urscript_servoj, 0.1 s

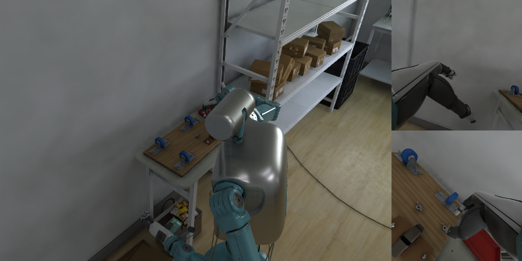R joints -45 56 58 96 80 -55 -7, 323 -633 124, 2 8 -100, 96 -28 0, 23, tips 15 21 124, 15 73 125, 6 44 73. L joints -31 32 9 135 90 -21 -8, 362 183 162, 33 -82 -47, -91 -13 -40, 96, tips 15 12 123, 21 -106 124, 4 -106 125. Torso joints 265. Base. Camera 12 957 1316, 19 -76 -63, -97 -24 0
servoj([-0.7793, 0.9760, 1.0107, 1.6817, 1.3993, -0.9588, -0.1308]) # right
rq_move(194) # right
set_thumb([0.015, 0.021, 0.124]) # right
set_index([0.015, 0.073, 0.125]) # right
set_middle([0.006, 0.044, 0.073]) # right
servoj([-0.5423, 0.5665, 0.1497, 2.3637, 1.5736, -0.3703, -0.1382]) # left
rq_move(0) # left
set_thumb([0.015, 0.012, 0.123]) # left
set_index([0.021, -0.106, 0.124]) # left
set_middle([0.004, -0.106, 0.125]) # left
set_torso([0.265])
set_base([0.000, 0.000, 0.0000])

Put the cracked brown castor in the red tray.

servoj([-0.7861, 0.8466, 1.0306, 1.9319, 1.0288, -1.0112, 0.5337]) # right
rq_move(193) # right
set_middle([0.006, 0.043, 0.074]) # right
servoj([-0.5419, 0.5675, 0.1491, 2.3633, 1.5722, -0.3697, -0.1364]) # left
